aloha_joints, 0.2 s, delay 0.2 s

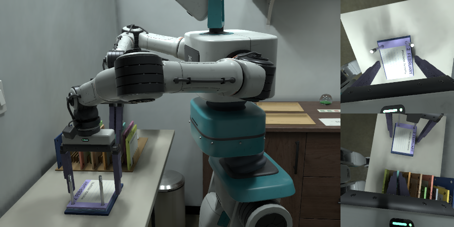R joints 103 40 -103 122 94 -61 7, 384 -51 101, 9 33 -94, 97 -26 0, 5. L joints 101 31 -112 101 97 -72 -39, 448 126 34, -1 0 -100, 96 -28 -1, 122. Torso joints 373. Base. Camera 360 1019 505, -14 -95 -29, -99 15 -3
[1.764, 0.537, -1.962, 1.766, 1.693, -1.255, -0.676, 0.96, 1.800, 0.699, -1.799, 2.138, 1.639, -1.063, 0.115, 0.04, 0.373, 0.000, 0.000, 0.000]

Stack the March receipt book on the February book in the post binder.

[1.887, 0.574, -1.886, 1.801, 1.795, -1.365, -0.697, 0.96, 1.939, 0.699, -1.661, 2.087, 1.865, -1.214, 0.070, 0.00, 0.374, 0.000, 0.000, 0.000]
